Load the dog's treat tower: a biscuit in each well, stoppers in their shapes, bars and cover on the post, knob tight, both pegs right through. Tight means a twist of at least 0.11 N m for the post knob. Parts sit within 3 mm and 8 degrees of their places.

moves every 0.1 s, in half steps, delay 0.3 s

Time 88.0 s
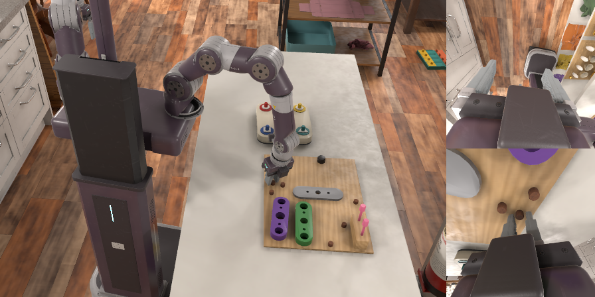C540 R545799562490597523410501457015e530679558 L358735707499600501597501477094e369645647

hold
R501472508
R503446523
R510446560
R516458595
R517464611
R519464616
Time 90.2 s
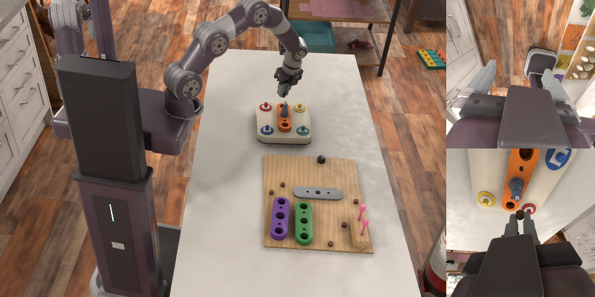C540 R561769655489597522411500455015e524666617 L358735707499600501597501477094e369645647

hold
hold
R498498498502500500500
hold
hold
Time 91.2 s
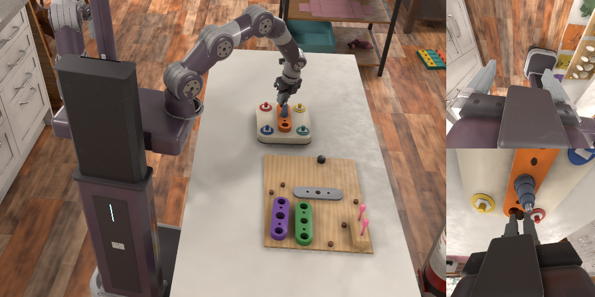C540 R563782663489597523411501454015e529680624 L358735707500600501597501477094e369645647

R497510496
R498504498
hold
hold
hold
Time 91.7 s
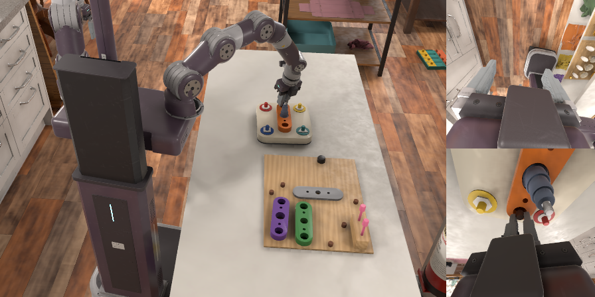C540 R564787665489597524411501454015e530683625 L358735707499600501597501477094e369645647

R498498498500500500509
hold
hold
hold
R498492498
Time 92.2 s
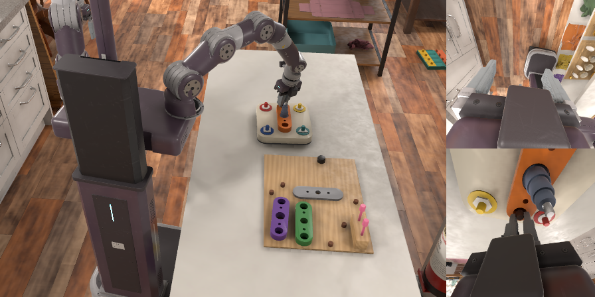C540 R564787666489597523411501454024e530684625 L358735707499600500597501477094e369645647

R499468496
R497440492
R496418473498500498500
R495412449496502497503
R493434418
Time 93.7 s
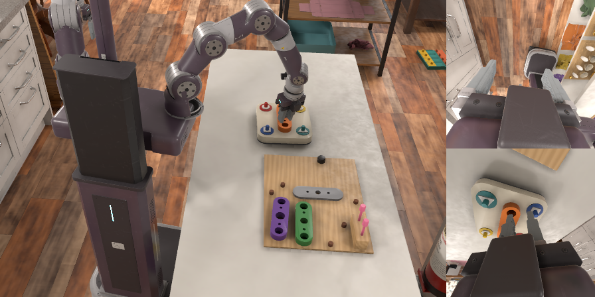C540 R560776614492598520410501456027e528663594 L358735707500600500597501477094e369645647

R487532385
R489530388
R488530391496502499500
R490524410
R492516436
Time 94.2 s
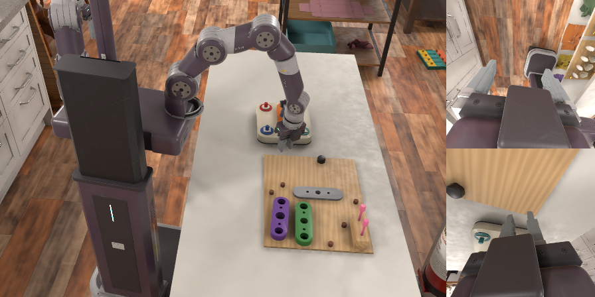C540 R558784586493598518410502457027e531667579 L358735707500600500597501477094e369645647

R495508465
hold
hold
hold
R491518477
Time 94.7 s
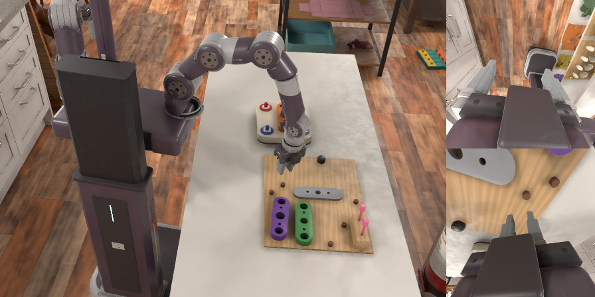C540 R556790565494598516409501458027e531671565 L358735707500600501597501477094e369645647

R485538458498498500500
R488544468
R495538489
R498524500
hold
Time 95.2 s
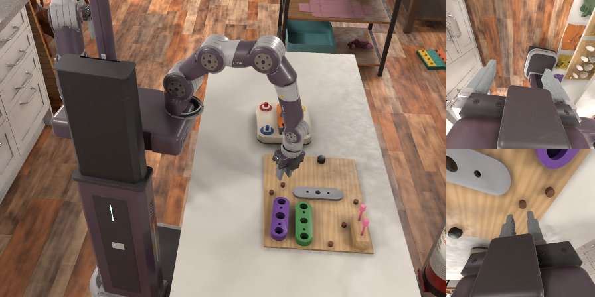C540 R554795560493599515410501457027e532677560 L358735707500600501597501477094e369645647

hold
R498496500500500500486
hold
hold
hold
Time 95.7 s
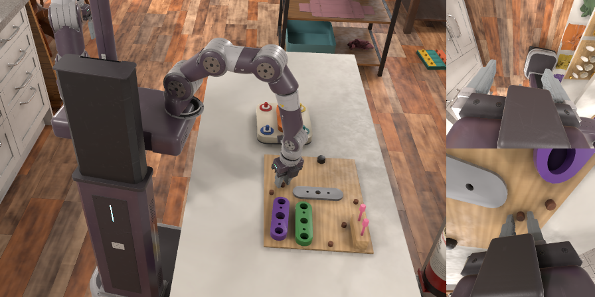C540 R554800559493599515410500457024e533680560 L358735707499600501597501477094e369645647

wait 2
R499474508
R501452522
R506458559
R511474596
R513480615500498500500
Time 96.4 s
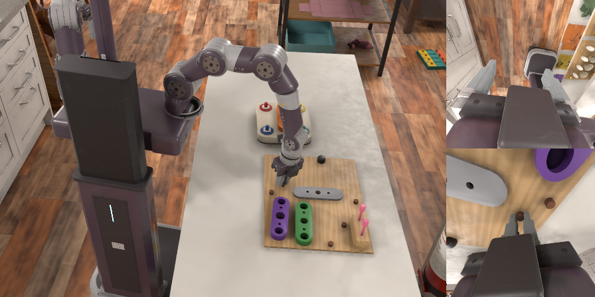C540 R554796560493599515410500457015e532675562 L358735707499600501597501477094e369645647

R514482619
R512482621
R512480619502498500500
R514480619
R515480617
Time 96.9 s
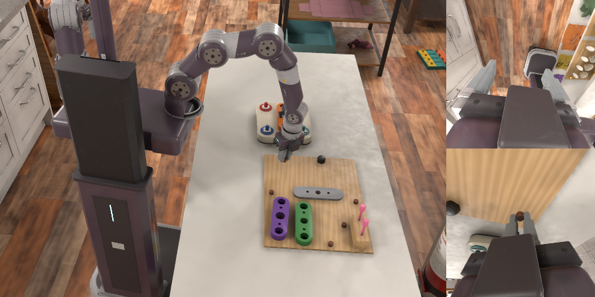C540 R558789588493599514410500456015e533670584 L358735707499600501597501477094e369645647

R513480617504500499500
R513482611504498499500
R510486590
R508488564
R504492531
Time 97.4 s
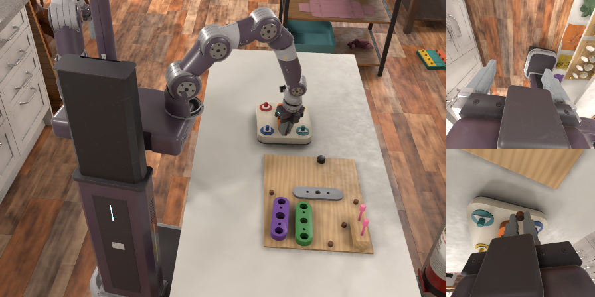C540 R561784621493599514411500455015e531669604 L358735707499600501597501477094e369645647

hold
R500498500
hold
R498500500
R498512500
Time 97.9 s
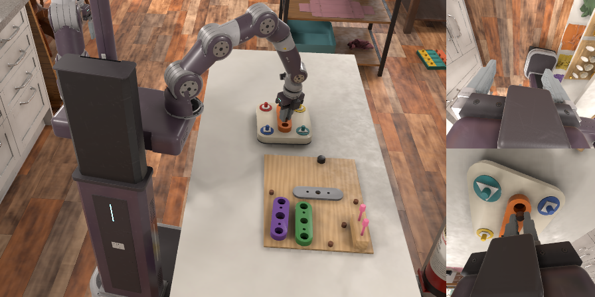C540 R563783633493599515411501454015e530670609 L358735707499600501597501477094e369645647

R498524498
R498522498
R500514498
hold
hold
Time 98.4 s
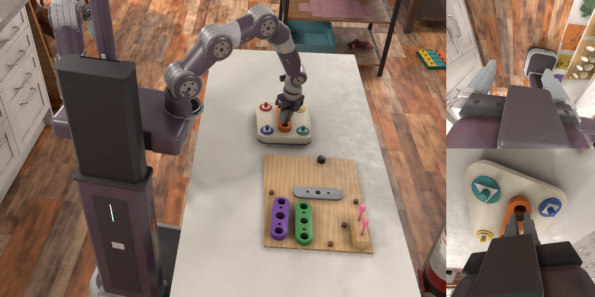C540 R563786633493599515411501454015e531673610 L358735707499600500597501477094e369645647

hold
hold
R498498500500500500509
hold
hold
hold
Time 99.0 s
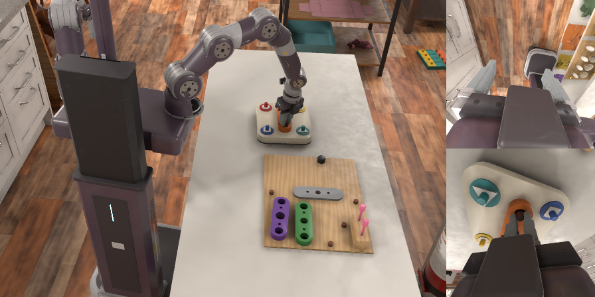C540 R563788633493599516411501454015e532674610 L358735707499600501597501477094e369645647

R497496496500500500505
R495482479500504500500
R494468455498508500508
R491478420496512499500
R485496389496516501509
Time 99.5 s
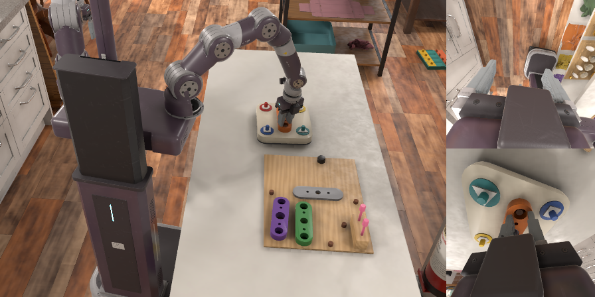C540 R563787632493599515411501455029e531672608 L358735707499600500597501477094e369645647

R482506377494520501500
R482508375492522501508
R481508374492524501500
R481506372492524499509
R482508375490524499500
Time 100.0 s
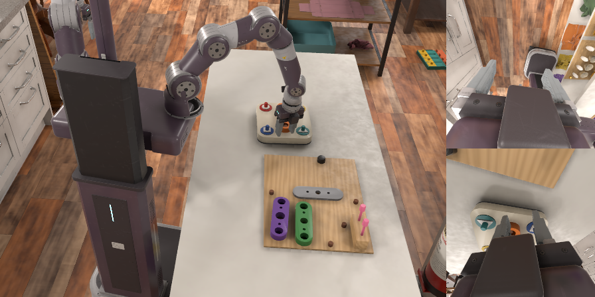C540 R560784609495599513406500467046e531667596 L358735707500600500597501477094e369645647

R483508373490524499503
R483508373490524499500
R483506375492524499500
R483506375492522499500
R482508375492522499500
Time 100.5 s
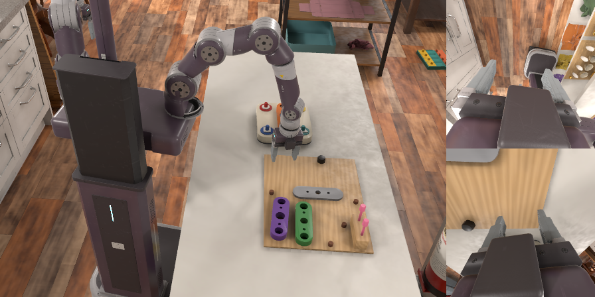C540 R556787574498600508401499489066e530667574 L358735707500600500597501477094e369645647

R482508375492520499500
R484506381492518499500
R485504403494512499500
R489502430494508499500
R495500461
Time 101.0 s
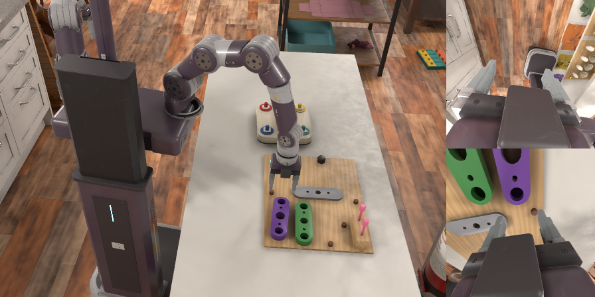C540 R550789537500600503401500512066e524671549 L358735707500600501597501477094e369645647

hold
hold
hold
hold
hold
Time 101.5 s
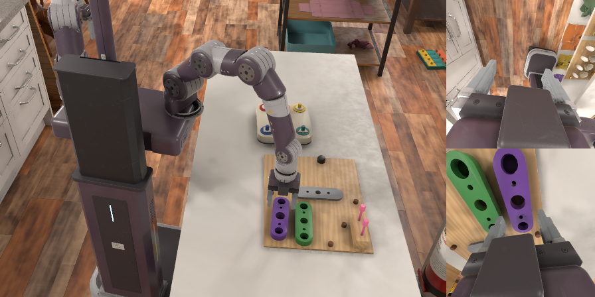C540 R549790524501600500402501517066e522673544 L358735707500600501597501477094e369645647

R495516477
R494534457
R494540467
R498534488
R498520500
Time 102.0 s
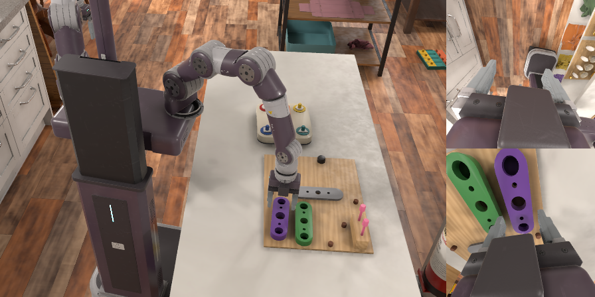C540 R548793521500600500402500517066e522677541 L358735707500600500597501477094e369645647

hold
hold
R498498502500500498479
hold
hold
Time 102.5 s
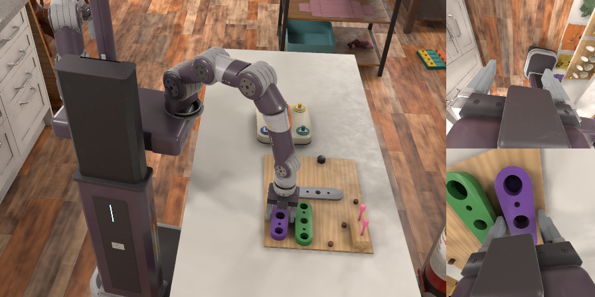C540 R548799518500600500402500517066e523681539 L358735707499600501597501477094e369645647

R500498500
hold
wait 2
R499472506
R502448518
R504450557500498500500
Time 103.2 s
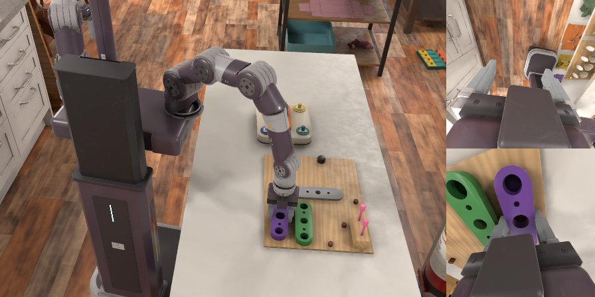C540 R548799518501600500402501517054e523681539 L358735707499600501597501477094e369645647

R509462596500496502500
R515468613
R516470619502496500500
R514470621
R513470617502496500500
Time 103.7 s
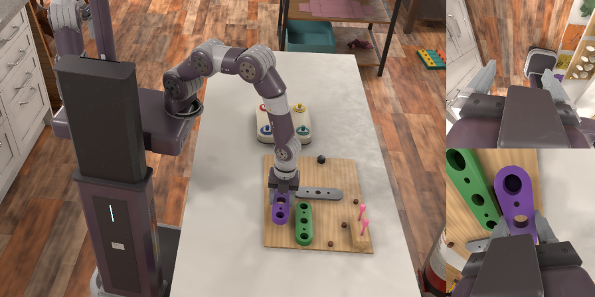C540 R550789533501600499401501516054e524669552 L358735707499600501597501477094e369645647

R512470619502496500500
R514470619504496501500
R514470619504496501500
R514470619502496500500
R514470619502496500500
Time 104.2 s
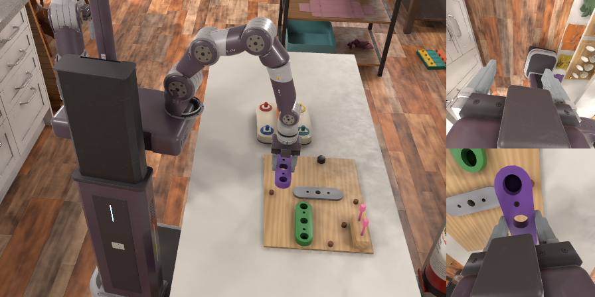C540 R554781566501600499401501512054e525661575 L358735707499600501597501477094e369645647

R514470619502496498500
R514470619504496499500
R516470619504496501500
R516470619502496500500
R515470617502496500500
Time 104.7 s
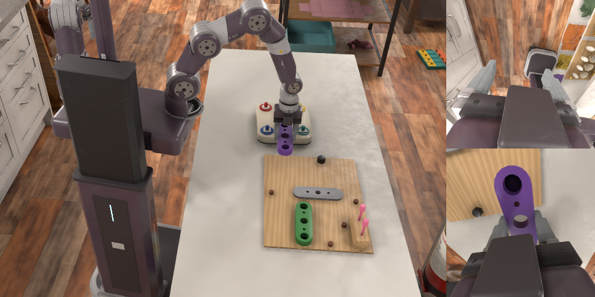C540 R558773598501600499400501509054e522657595 L358735707499600501597501477094e369645647

R515470617
R513474611502498500500
R511492584
R507510553
R503510525502498498500
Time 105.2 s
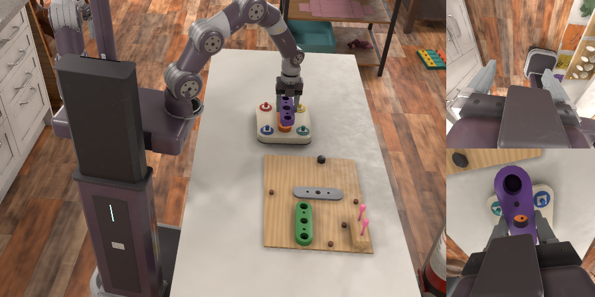C540 R563765631501600500400501506054e520659612 L358735708499600501597501477094e369645647

hold
R498498498502500500500
hold
hold
hold
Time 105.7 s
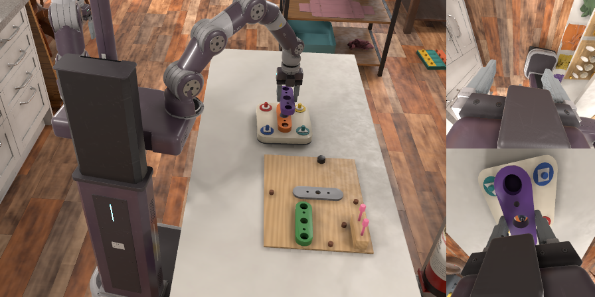C540 R564766641501600500400501504054e521661615 L358735707499600501597501477094e369645647

hold
R501504522
R502514545498500500500
R500528532
R499542510
R498550498502500498500
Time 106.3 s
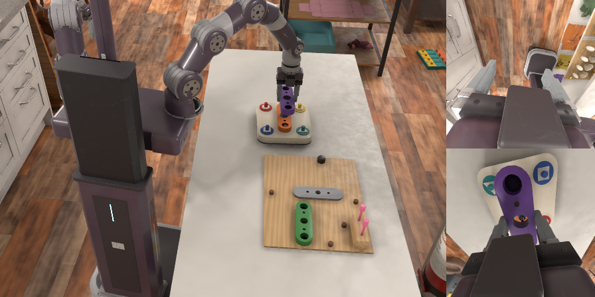C540 R564768644500600500400500505054e521664619 L358735707499600501597501477094e369645647

R499550496
R498536498
R498522500
R498516500
R498514500
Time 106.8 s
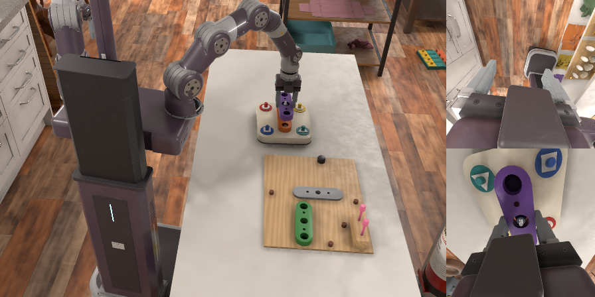C540 R565780647501600500400501505054e525673622 L358735707499600501597501477094e369645647

R498516500
R500516500
R500508500
hold
hold
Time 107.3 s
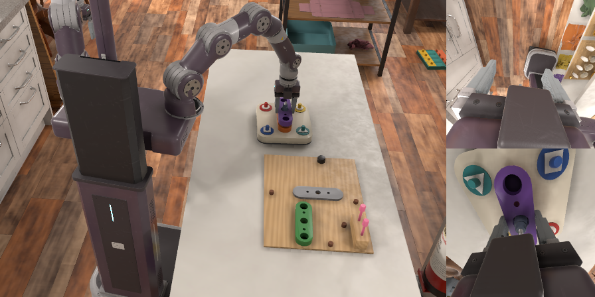C540 R564786647501600500400501505054e527676623 L358735707499600501597501477094e369645647

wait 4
R498498500500500500510
hold
hold
hold
R499488496
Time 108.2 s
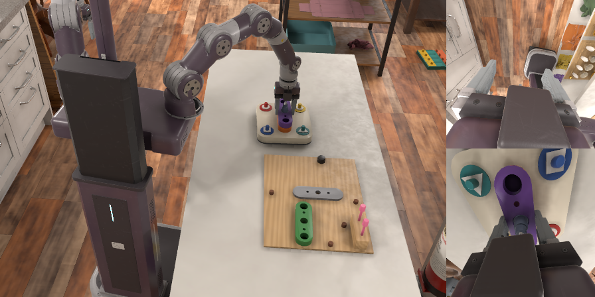C540 R564786647501600500400501505064e527676623 L358735707499600500597501477094e369645647

R500464498
R497442492500500500494
R490432472502500500500
R487440446504498501493
R481472415506498501500
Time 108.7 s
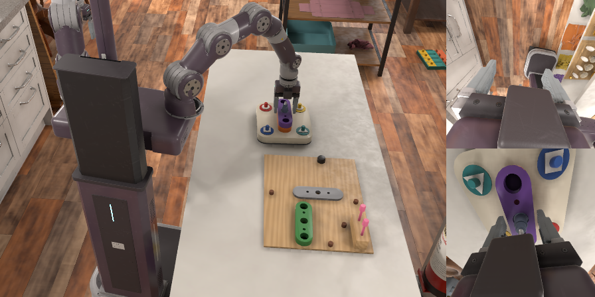C540 R565781647501600500400501505063e525671621 L358735707499600500597501477094e369645647

R476502396508498501493
R472512389508496501500
R472514389508496501493
R472514389508498501500
R473512387508498501493
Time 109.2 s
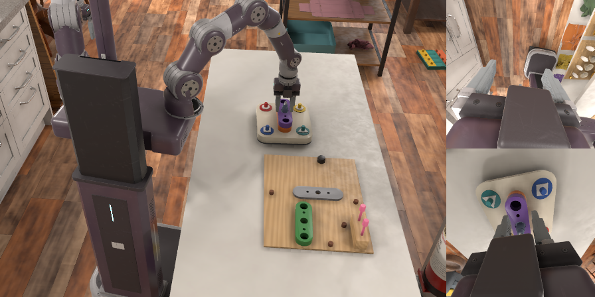C540 R560773630501600506400501503043e522661609 L358735707500600500597501477094e369645647

R473512387508496501500
R471514387508496501500
R471514387508496501500
R470514389508496501500
R470514389506498501500
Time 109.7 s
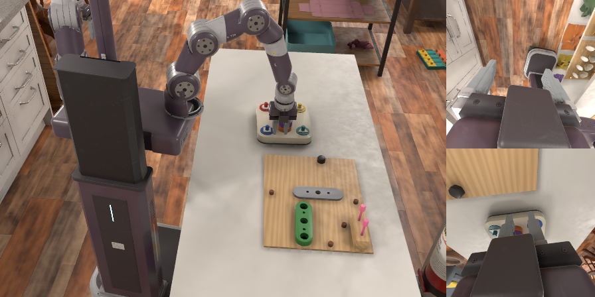C540 R554777600501599514400501500029e522659589 L358735707500600500597501477094e369645647

R472516391506498501497
R474524396506498501500
R477532412504498501500
R487542448502498500500
R493542477
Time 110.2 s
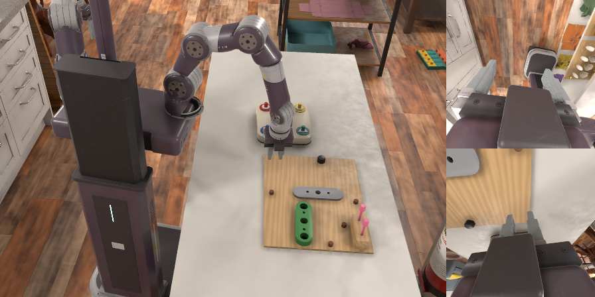C540 R546781567500597523400501497026e519664562 L358735707500600500597500477094e369645647

R497522492
R498504498
hold
hold
R499518476
